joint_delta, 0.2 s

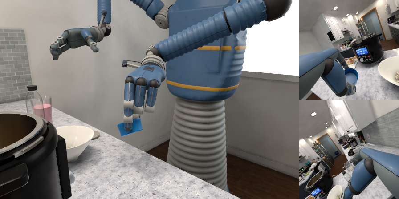R joints 141 38 4 127 -25 45 45, 718 -277 1274, 51 73 -46, 83 -56 2, 154, tips 26 -17 196, 37 167 199, 7 168 200, -22 168 194. L joints 87 28 67 97 25 89 -55, 815 216 1061, 39 14 -91, -72 -57 -39, 44, tips 26 -25 198, 26 -118 200, 11 -72 101, -19 -69 90. Torso joints 474. Camera 1221 673 1306, -70 -66 -27, -68 73 0

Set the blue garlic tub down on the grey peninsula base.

R500500500500501500500500 L468554528519511460579484t501487499i502513498m500500500r500500500
